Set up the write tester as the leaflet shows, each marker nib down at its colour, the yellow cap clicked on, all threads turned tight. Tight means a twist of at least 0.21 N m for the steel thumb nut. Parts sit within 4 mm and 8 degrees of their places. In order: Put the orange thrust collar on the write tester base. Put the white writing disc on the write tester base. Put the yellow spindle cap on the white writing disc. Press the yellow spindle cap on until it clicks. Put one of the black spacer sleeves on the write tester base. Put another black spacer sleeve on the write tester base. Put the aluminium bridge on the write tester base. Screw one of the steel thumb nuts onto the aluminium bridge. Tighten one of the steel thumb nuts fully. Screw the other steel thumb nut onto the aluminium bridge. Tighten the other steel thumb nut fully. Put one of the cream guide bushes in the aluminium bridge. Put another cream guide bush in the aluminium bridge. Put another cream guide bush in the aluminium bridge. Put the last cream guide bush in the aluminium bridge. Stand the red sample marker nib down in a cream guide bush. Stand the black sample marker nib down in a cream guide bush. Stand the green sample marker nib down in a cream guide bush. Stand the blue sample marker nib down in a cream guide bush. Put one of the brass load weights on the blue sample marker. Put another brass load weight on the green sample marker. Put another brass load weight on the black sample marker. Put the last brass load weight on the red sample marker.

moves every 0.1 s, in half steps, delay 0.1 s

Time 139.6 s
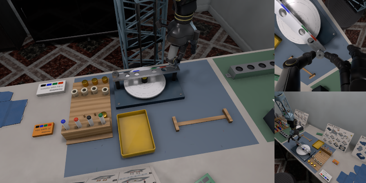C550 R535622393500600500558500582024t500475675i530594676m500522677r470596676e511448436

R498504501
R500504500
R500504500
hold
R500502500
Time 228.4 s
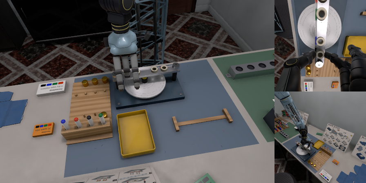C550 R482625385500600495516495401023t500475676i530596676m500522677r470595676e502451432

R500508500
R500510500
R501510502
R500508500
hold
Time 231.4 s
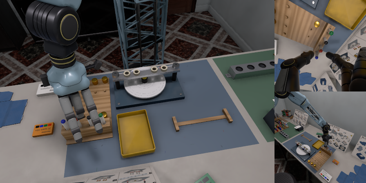C550 R442616330487598486556496417037t500468676i530623659m500529678r470625657e490470415

R493518492e495514489
R500512500e499506496
R501504502e499502498
hold
hold
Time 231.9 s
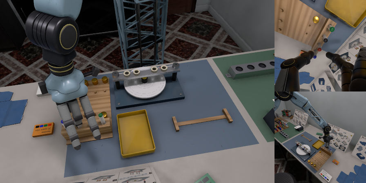C550 R441619329486598485557496418037t500468676i530623659m500529678r470625657e489472413

hold
R500514500499500502500t500503500i500502498m500497500
R501528502498500507500t500501500m500498500r500499501
R502538501498500507500t500504499i500499500m500493498r500496504
R504536501496500507500t500502500i500502498m500499500r500499500
R501530502m500498500
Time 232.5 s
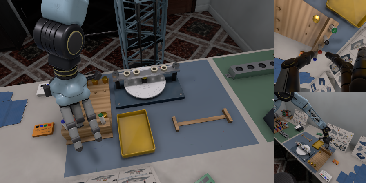C550 R442625329482597484557497418031t500470675i530620661m500525677r470623658e492475410

R501522502t500504499i500503498m500495499r500498502
Rt500499501i500505496m500501501r500502498
R500502500t500503500i500503497m500497500r500500501
Rt500500501i500503497m500503501r500501499
Rr500503497
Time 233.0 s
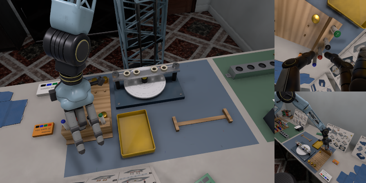C550 R442629329481597483557497418027t500473676i530622659m500523677r470622659e492477409

Rt500501500i500503497m500500501r500502498
Rt500505500m500496501
R500500500500498500500m500495500
Rt500505500m500494500
R501500502500500500500t500505500m500494500
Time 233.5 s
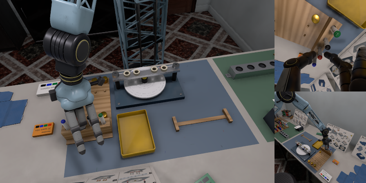C550 R442629329481597483558497418021t500477676i530621660m500521678r470625657e492477409

R501498502t500505500m500495500
R500498500t500505500m500494500
Rt500501500m500498499
R500496500t500503498i500503497m500494497r500498501
R501476502t500506497i500499501m500489495r500493506
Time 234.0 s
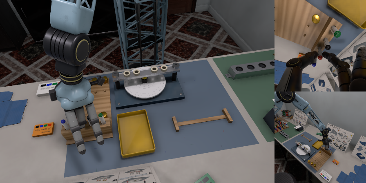C550 R442629329481597483558497418012t500480676i530621661m500516679r470624657e492476409

R502452501t500507497i500495504m500488495r500493506
R504422501i500493506r500492506
R509404503i500492506r500492506
R520396513i500493505r500492506
R534402523r500492505
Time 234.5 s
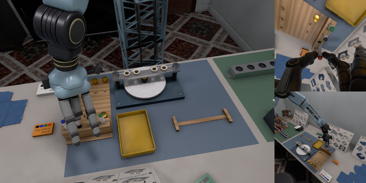C550 R443611330481597482558497418010t500481675i530611668m500515678r470613666e496464419

R553416537i500499501r500492505
R566432547502502499500r500492505e555442559
R577448556r500492505
R583462561
R585474562501500498500
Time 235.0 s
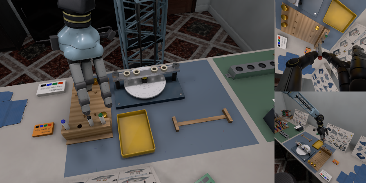C550 R459591342481597482557496418010t500481675i530608670m500515678r470601674e509448436

R586484564
R588492566
R590498565504502499500
R588502566503502497500
R588506566
